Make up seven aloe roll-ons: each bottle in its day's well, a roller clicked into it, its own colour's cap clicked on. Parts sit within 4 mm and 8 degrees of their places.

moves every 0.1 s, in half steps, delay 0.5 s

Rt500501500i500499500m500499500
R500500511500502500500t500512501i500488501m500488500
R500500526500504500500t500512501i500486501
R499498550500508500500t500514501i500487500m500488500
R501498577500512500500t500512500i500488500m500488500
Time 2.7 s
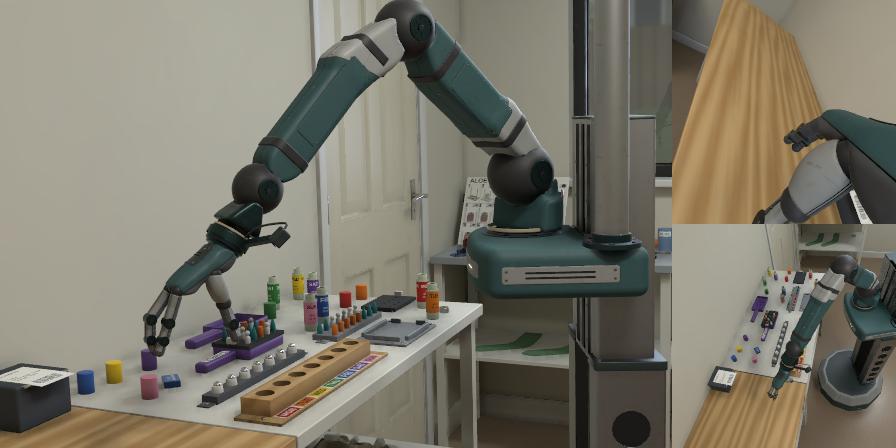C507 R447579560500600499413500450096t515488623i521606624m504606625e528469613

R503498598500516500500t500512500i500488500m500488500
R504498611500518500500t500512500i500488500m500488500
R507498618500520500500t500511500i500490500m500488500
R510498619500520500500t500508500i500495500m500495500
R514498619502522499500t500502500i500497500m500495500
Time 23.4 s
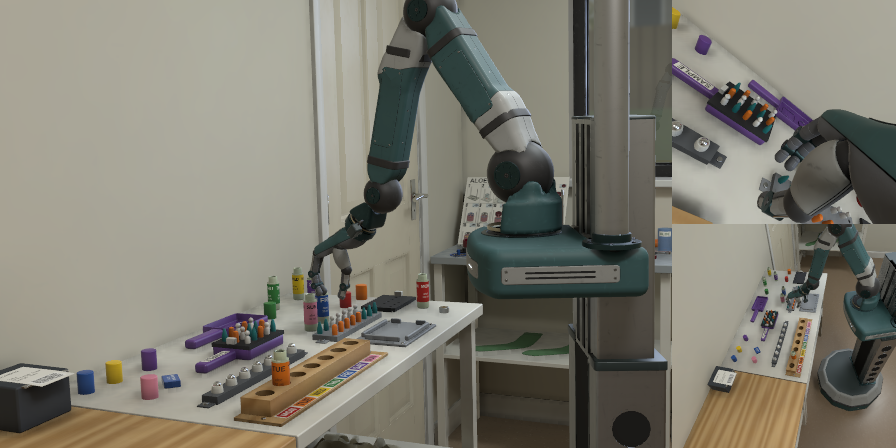C507 R493591701495600503420494560037t515520624i521573625m504573625e544456669

R560500609503526501500
R561502607502524499500
R564502608502524499500
R567502605502524499500
R568500604502522499500
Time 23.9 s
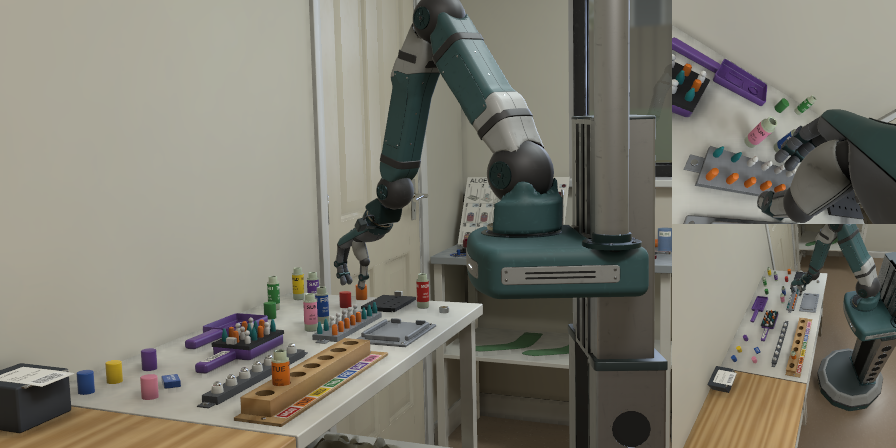C507 R507591731496600505440494580037t515520624i521573625m504573625e549459680

R569500601502522499500
R571502599500522500500
R572502596500520500500
R575502593502518499500
R572500587502518499500
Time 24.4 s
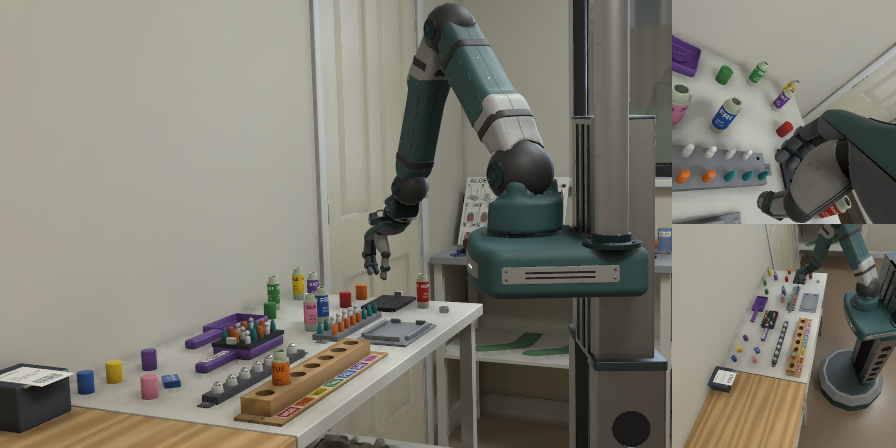C507 R522591757497600506458493591037t515520624i521573625m504573625e556463690

R564504573502516499500
R552508559500512500500
R535512538
R522512521502504499500
R509510507
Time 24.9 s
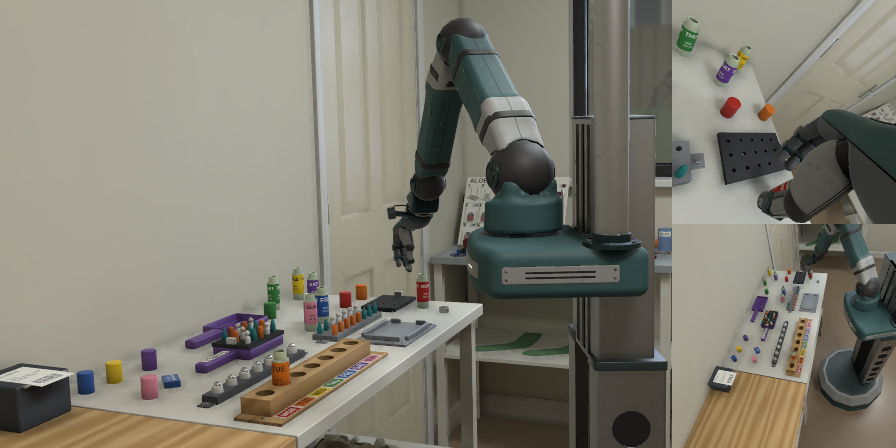C507 R539591782498600507475493597037t515520624i521573625m504573625e563469700

hold
hold
R503514501
R501532502
R501548502
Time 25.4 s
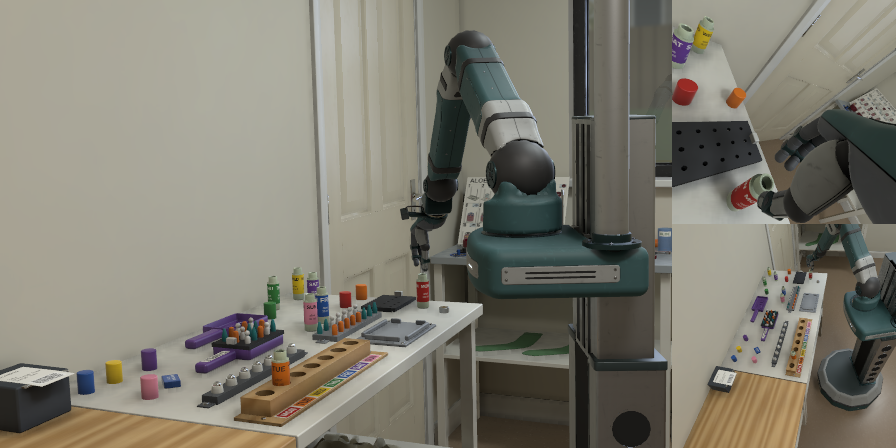C507 R548594793499600506482493598037t515520624i521573625m504573625e568474707

R500554500
R499546498
R499532498
R500514500
hold
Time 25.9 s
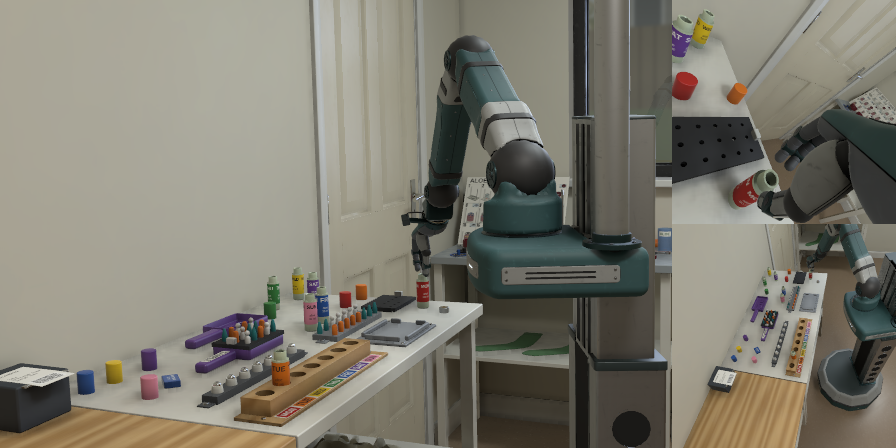C507 R549598793499600507483493598037t515520624i521573625m504573625e568477709

hold
hold
R500502500t500510500i500495500m500495500
R498504501
Rt500504500i500495500m500495500
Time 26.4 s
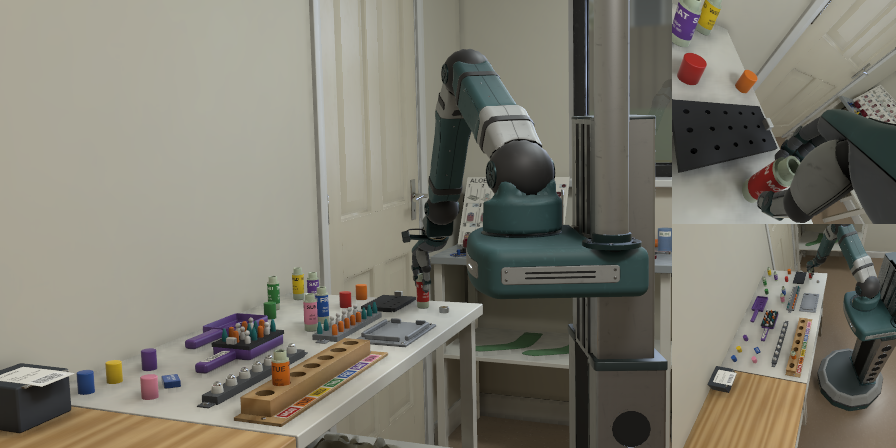C507 R549607793499600507483493598037t515520624i521573625m504573625e567483713

Rt500499500i500499500m500495500
Rm500495500
Rt501511497i500493498m500498499
R499498498t502521494i500487496m501497498
R499486498t502518495i500489497
R500466500t502519494i499487496m500496498
R500440500
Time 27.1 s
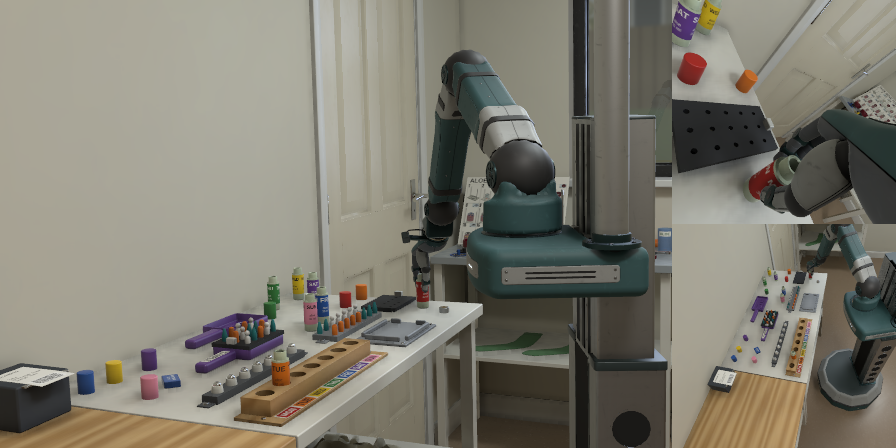C507 R549607793499600507483493598026t515526625i521568626m504567625e567483714

R499422498
R488420486500496500500t502521493i500485495m501495498
R474432468500494500500t503524492i500483495m501494498
R453456444500488500500t503526490i499482494m501493497
R439476425498484501500
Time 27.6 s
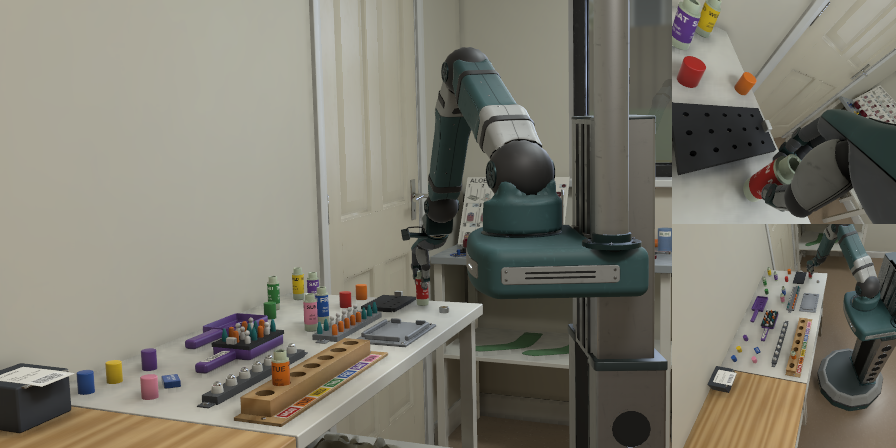C507 R549606793499600507483493598022t515529624i521567625m504566625e567481712

R432490413497482499500
R431494410498482501500
R431494405500480500500
R431494405500480500500
R433494404498480501500
